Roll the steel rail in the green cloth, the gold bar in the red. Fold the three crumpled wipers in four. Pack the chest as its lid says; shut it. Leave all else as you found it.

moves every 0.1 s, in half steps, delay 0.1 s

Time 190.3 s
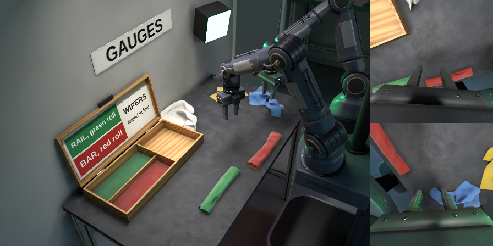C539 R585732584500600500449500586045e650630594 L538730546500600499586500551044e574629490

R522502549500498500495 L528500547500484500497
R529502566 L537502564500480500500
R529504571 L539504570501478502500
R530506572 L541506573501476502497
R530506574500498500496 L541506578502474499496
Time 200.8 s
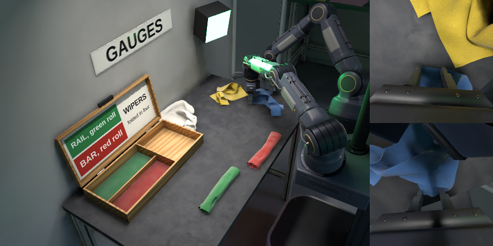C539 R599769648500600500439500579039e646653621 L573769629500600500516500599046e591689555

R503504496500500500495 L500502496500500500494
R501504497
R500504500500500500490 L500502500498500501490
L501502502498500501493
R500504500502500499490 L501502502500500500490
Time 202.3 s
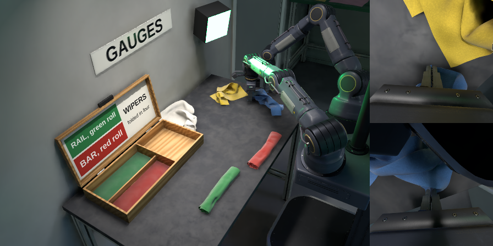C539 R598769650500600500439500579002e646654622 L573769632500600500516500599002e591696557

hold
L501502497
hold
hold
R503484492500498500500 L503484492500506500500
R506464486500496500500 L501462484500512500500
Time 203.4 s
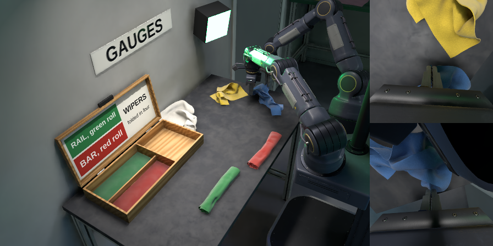C539 R599756646500600501434499575002e651646617 L573756628500600500531500595002e591680553

R505440466500482500500 L493438472500530500500
R504438462500480500500 L493438472500530500500
R503438461500478500500 L490438471500532500500
R500440460500478500500 L487440470498534501500
R497440459498478501500 L486440471497534499500
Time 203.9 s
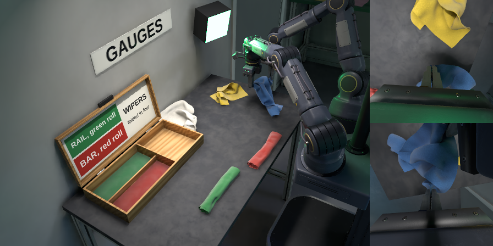C539 R600740638500600501423499563002e659637608 L571740622500600500556500583002e590664547

R495442458499478498500 L484442472499534498500
R494442456499478498500 L480442470500534500500
R491444455500480500500 L478444469500532500500
R486444453500480500500 L475444468500532500500
R481444449500482500500 L471444465500532500500
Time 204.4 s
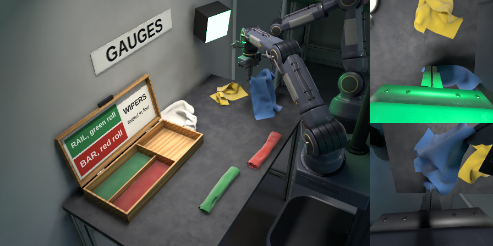C539 R599726628500600500413500548002e665631601 L567726615500600500577500564002e586655539

R477444445500482500500 L468442462500534500500
R474444439500480500500 L467442461500534500500
R471446438500482500500 L467446461500532500500
R470450439500484500500 L464452460500530500500
R469456442500484500500 L462456461500530500500
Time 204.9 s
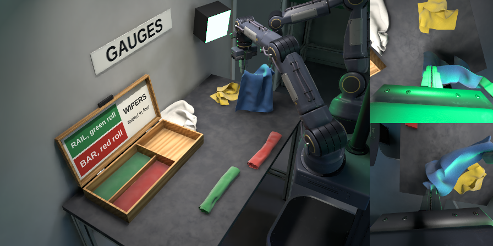C539 R592710612500600501405500531002e666628596 L558710605500600500594500535002e582647530

R468466445498484501500 L465464462500528500500
R467470447498486501500 L466470463500524500500
R465476448500486500500 L466474463498524501500
R462478447500486500500 L465478466498522501500
R462482447500488500500 L463480467500522500500
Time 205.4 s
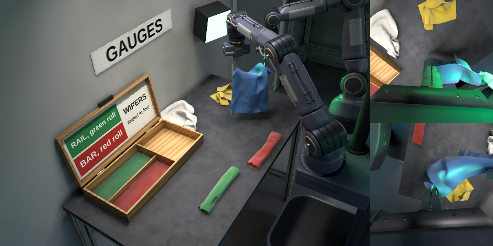C539 R583701598500600500402500517002e661628595 L548701596500600500599500510002e577643523

R466484450500490500500 L464484469500520500500
R468488453500492500500 L466488472500516500500
R474492462500492500500 L473492478500512500500
R485496479 L485496487500508500500
R496498493 L497496495
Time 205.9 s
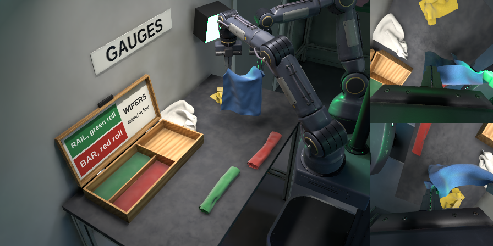C539 R574697586500600500400500508002e651630595 L538697588500600499600500494002e573642518

hold
hold
hold
R501498497
hold
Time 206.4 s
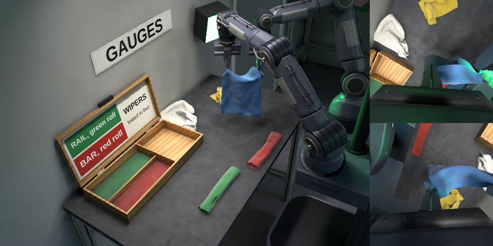C539 R573697585500600500400500508002e651630595 L538697588500600499600500492002e572642518

hold
hold
hold
hold
hold
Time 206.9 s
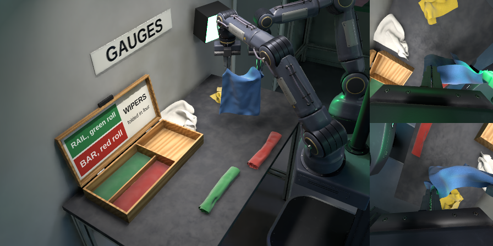C539 R573697585500600500400500508002e651630594 L538697588500600499600500492002e572642518

hold
hold
hold
hold
hold
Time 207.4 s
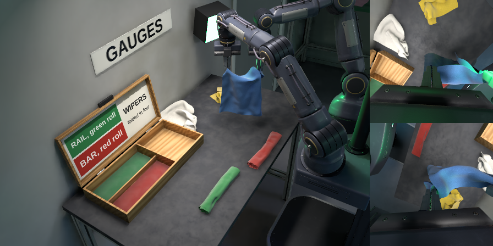C539 R573697585500600500400500508002e651630594 L538697588500600499600500492002e572642518

hold
hold
hold
hold
hold
